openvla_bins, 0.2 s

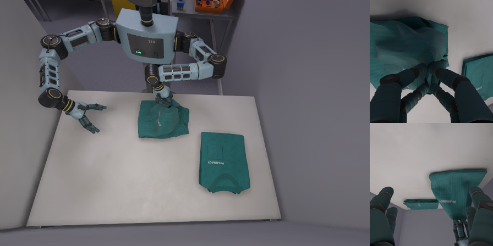R -442 -20 916, 57 39 72, 7 -90 43, 112, tips 19 -66 131, 19 66 131, -19 66 131, -19 -66 131. L -98 -115 992, 22 47 86, 96 3 -27, 0, tips 19 1 131, 19 -14 132, -19 -11 131, -19 4 132. Base. Camera 1056, 9 -43 -90

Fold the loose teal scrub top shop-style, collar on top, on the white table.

128 128 128 128 128 128 255 128 128 128 128 128 128 128 128 128 128 128 128 128 128 128 128 128 128 0 128 128 128 128 128 128 128 128 128 128 128 128 128 128 128
